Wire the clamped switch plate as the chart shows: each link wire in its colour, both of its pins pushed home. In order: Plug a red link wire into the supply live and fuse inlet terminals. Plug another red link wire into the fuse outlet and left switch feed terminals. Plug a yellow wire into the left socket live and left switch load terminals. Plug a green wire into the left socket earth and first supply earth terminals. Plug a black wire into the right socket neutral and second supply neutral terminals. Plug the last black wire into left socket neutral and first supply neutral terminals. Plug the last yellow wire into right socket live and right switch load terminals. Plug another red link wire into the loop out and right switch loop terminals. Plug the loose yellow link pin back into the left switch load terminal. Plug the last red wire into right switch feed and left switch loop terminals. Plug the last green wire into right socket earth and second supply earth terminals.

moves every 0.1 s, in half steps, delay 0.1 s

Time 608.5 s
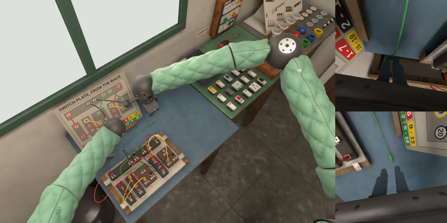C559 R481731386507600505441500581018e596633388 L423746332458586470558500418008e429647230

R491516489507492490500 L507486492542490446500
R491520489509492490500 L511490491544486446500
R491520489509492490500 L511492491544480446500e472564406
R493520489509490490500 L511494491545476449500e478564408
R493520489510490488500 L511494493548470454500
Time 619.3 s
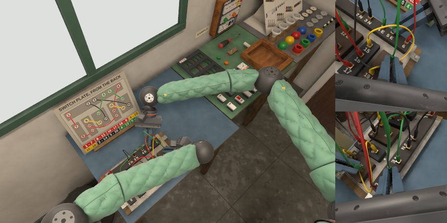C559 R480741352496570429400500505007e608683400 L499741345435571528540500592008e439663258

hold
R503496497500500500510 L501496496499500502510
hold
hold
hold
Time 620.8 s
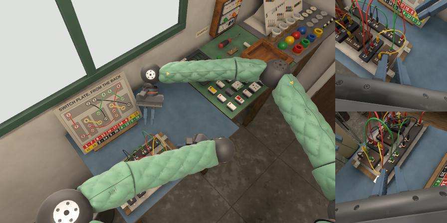C559 R482718368496573431400500506017e611671401 L512716336437573527539500592018e446636258

R518438522513500498500 L485420435494500486500e463476417
R525440522516500501500 L475428423492498485500e455482402
R527444521516500501500 L467440417493498483500e450492389
R529450515517500499500 L459452410493498483500
R528458513518500497500 L449460407493500483500
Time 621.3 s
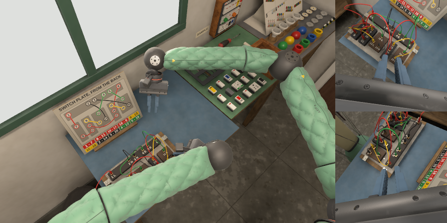C559 R488704374496581442400500506017e617660401 L506699317448582522539500592018e435630232

R527460508517500499500 L447472408492500485500
R525464508517500499540 L446480410494500486540e463528369
R525470506515500498540 L450486418493500488540e469528376
R522476505513498498540 L457490428495500490540e476532392
R521480506511500499540 L466494439496500493540e483530411
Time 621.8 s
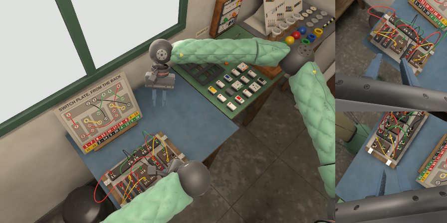C559 R494696376497589454400500506047e623652401 L492694296458589518539500592059e426635198

R514486502506500500540 L476498457497500495540
R508492500504500501540 L490498478498500499530
R504498499502500501540
R504498501500500500527
hold
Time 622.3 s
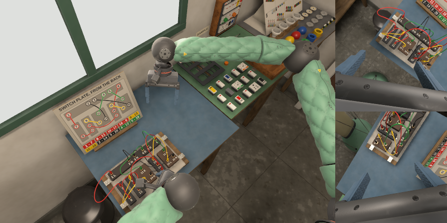C559 R496694377497590457400500506110e624650401 L489694290460590517540500592110e425638190

hold
hold
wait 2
R504498499
hold
hold
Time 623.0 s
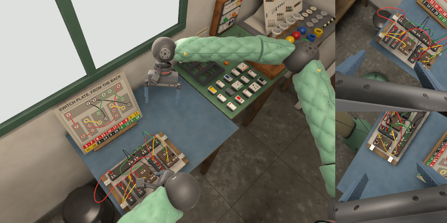C559 R496694377497590457400500506110e624650401 L489694290460590517539500592110e425637190

hold
hold
hold
hold
hold
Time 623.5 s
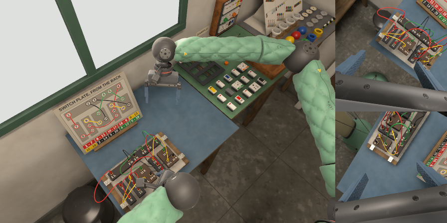C559 R496694377497590457400500506110e624650401 L489694290460590517539500592110e425637190

hold
hold
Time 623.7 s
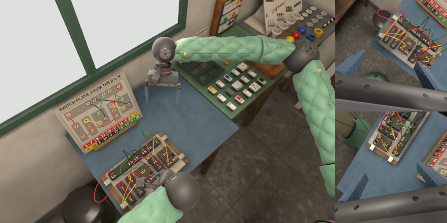C559 R496694377497590457400500506110e624650401 L489694290460590517539500592110e425637190

hold
hold
hold
hold
hold
R502496499
done
